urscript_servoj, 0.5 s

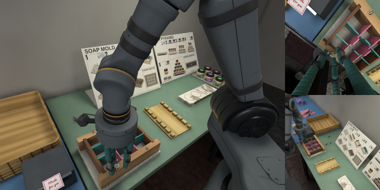R joints 43 -85 23 132 -7 29 139, 383 76 85, 1 1 -100, 97 -26 1, 36. Torso joints 726. Base. Camera 163 255 539, 52 -64 -57, -74 -67 8
servoj([0.7576, -1.4789, 0.3942, 2.2981, -0.1299, 0.5099, 2.4270])
rq_move(182)
set_torso([0.726])
set_base([0.000, 0.000, 0.0000])

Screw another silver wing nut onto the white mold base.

servoj([0.7404, -1.4437, 0.3211, 2.2743, -0.1565, 0.6225, 2.3199])
rq_move(176)
